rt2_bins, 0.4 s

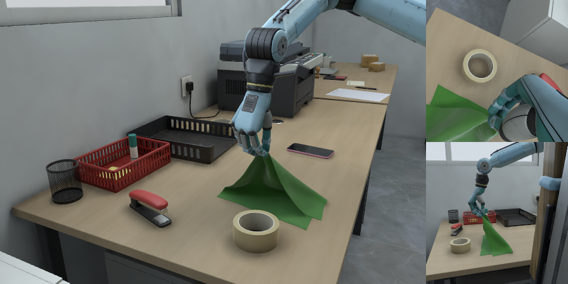R 691 239 168, -13 -39 -91, 27 87 -41, 0, tips 16 44 122, 21 56 125, 4 55 125, -13 52 122, -27 54 110. Camera 422 1000 483, 44 -83 -35, -89 -46 -2

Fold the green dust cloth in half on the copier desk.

0 128 130 129 126 128 124 254 129 129 127 128 128 128 128 128 128 128 128 128 128 128 128
